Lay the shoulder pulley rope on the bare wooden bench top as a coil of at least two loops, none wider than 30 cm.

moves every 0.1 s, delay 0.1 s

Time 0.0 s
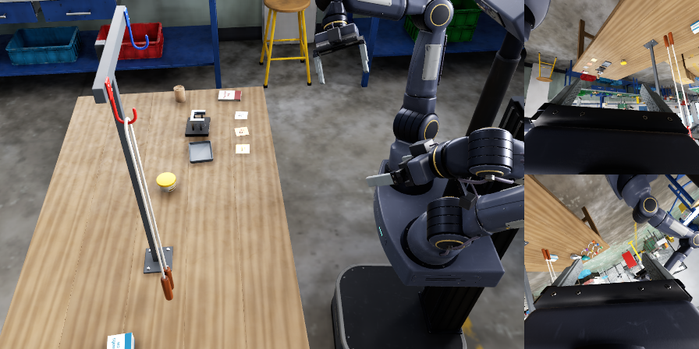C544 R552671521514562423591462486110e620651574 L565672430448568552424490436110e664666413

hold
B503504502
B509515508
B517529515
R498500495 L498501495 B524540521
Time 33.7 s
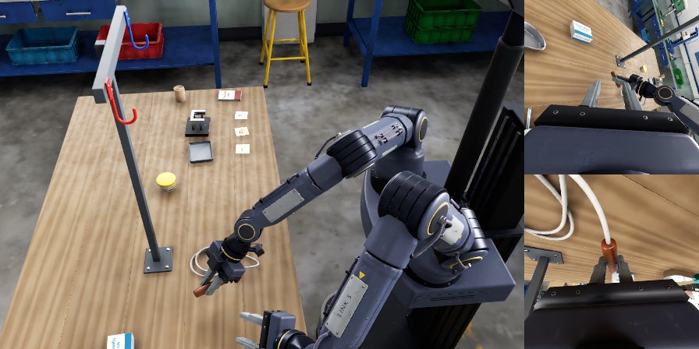C544 R459776423448581473551504414020e550679451 L488730372433550555514436575040e562643381

R488517500498507498500e498534491
R490515500499506499500e497528495
R493513501500504500500e497521498
R496509501500503500500
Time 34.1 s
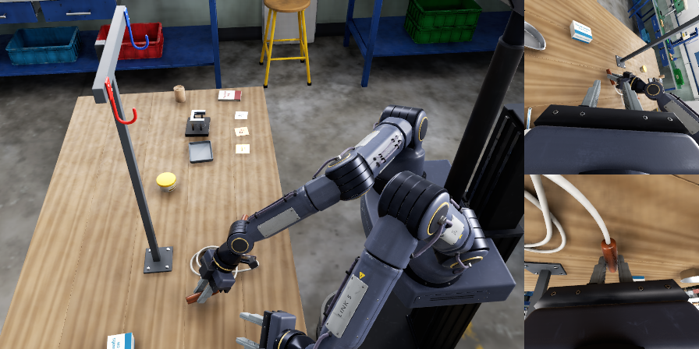C544 R454783422448582477541500409020e550692447 L488730372433550555514436575040e562643381

R499507501
hold
R501501502
hold
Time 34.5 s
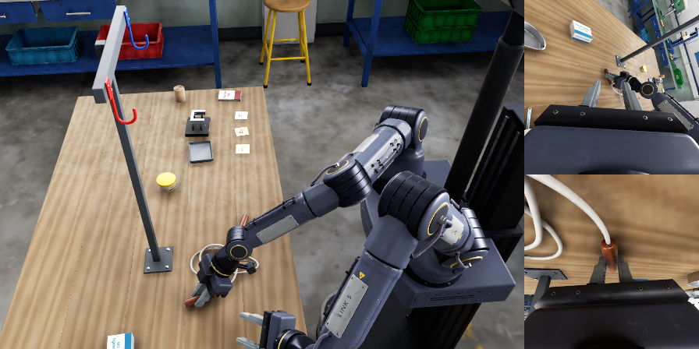C544 R453787422447582478538500408020e549696446 L488730372433550555514436575040e562643381

hold
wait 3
R501499502 L501499503
R501499503 L501499504
hold
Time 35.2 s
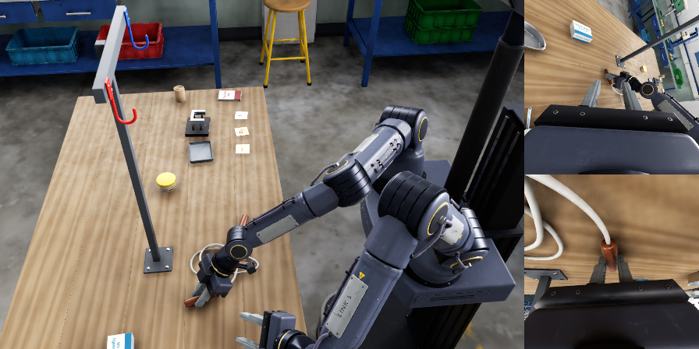C544 R453787422447582478538500408020e549696447 L488730372433550555514436575040e562643381

hold
hold
R502499502500501500500
R502498504500502501500
R504498508500503501500
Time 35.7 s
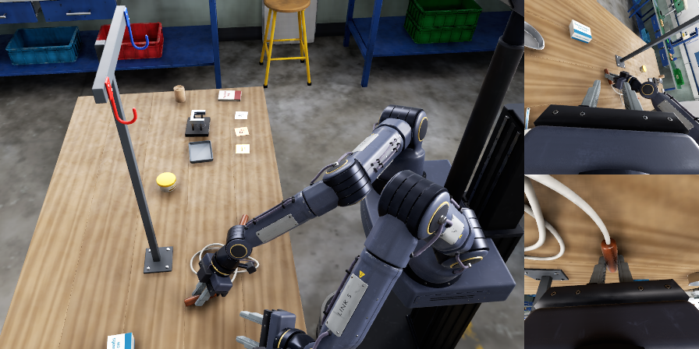C544 R453787423447582479538500407020e549696447 L488730373433550555514436575040e562643381

R505498510500504500500
R506499513500506500500
R506498513500506500500
R506499513500506500500
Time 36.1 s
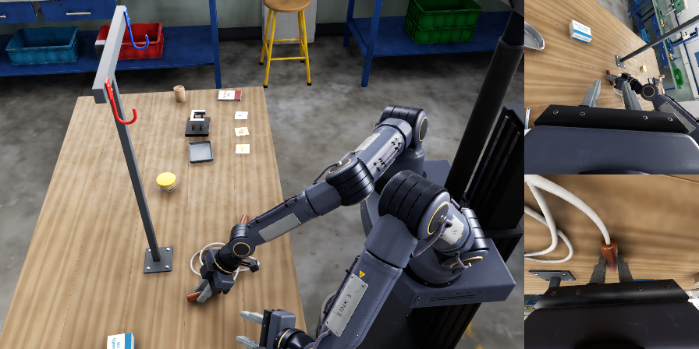C544 R454787426446582482532500405020e551694446 L488730373433550555514436575040e562643381

R505500511500505500500
R504500508
R503499505500502500500
R501499503
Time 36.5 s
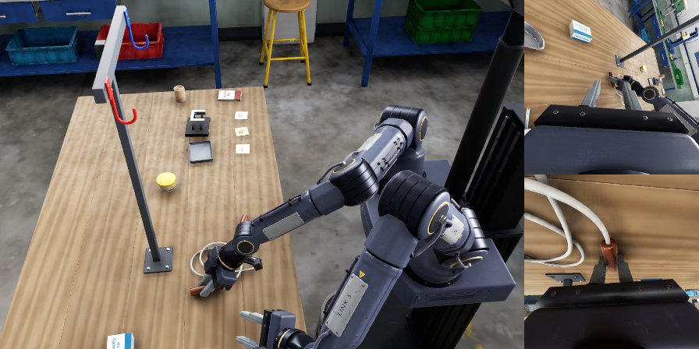C544 R456787430445582486526500403020e553693445 L488730373433550555514436575040e562643381

hold
hold
hold
R501499501499500500516
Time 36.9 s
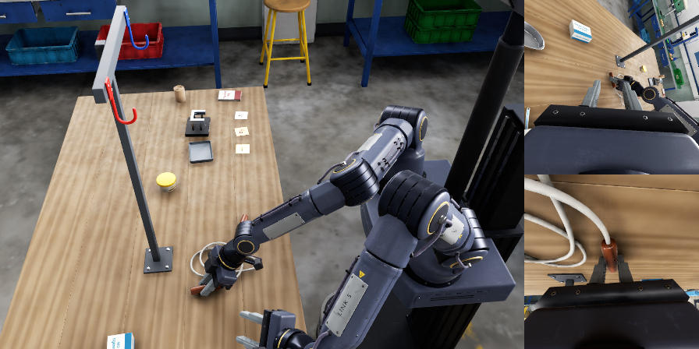C544 R456787431445582486525501403020e553693444 L488730373433550555514436575040e562643381

hold
R501499501500500500500
hold
hold
